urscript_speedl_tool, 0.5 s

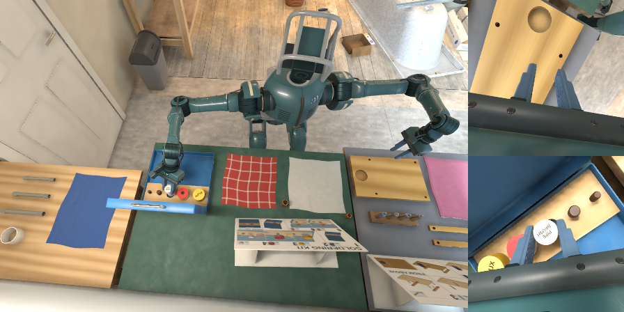R -298 975 329, -24 86 -44, -88 0 48, 33. L 690 908 466, -26 96 -5, -15 1 99, 30. Base. Camera 1899, -1 89 45, 100 1 0

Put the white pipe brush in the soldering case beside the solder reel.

speedl(in_tool([-0.003, 0.003, 0.011, 0.00, 0.00, 0.00]), a=5) # right
rq_move(197) # right
speedl(in_tool([0.000, 0.000, 0.000, 0.00, 0.00, 0.00]), a=5) # left
rq_move(186) # left
set_base([0.000, 0.000, 0.000])
